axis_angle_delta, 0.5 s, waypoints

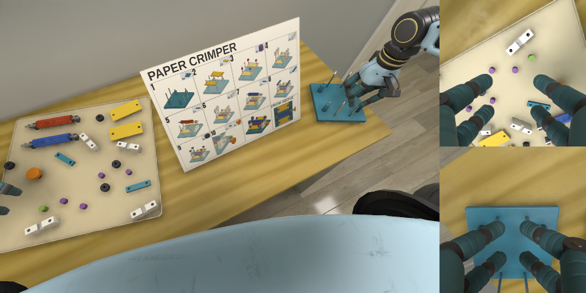R 426 -498 104, 0 0 -100, 24 97 0, 14, tips 19 -15 131, 19 15 131, -19 15 131, -19 -15 131. L 303 384 194, 0 0 -100, 47 88 0, 40, tips 19 28 131, 19 -28 131, -19 -28 131, -19 28 131. Base. Head -13 63. Camera 113 -14 601, 44 -10 -89, -22 -98 0

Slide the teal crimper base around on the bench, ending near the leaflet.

right position: -0.4 0.1 -6.0; rotation: 0.49 -0.45 0.75 0.3; gripper: 1.3; thumb: 0.0 0.0 0.0; index: 0.0 0.0 0.0; middle: 0.0 0.0 0.0; ring: 0.0 0.0 0.0
left position: 0.0 0.0 0.0; gripper: 4.0; thumb: 0.0 0.0 0.0; index: 0.0 0.0 0.0; middle: 0.0 0.0 0.0; ring: 0.0 0.1 0.0
base: 0.0 0.0 0.0
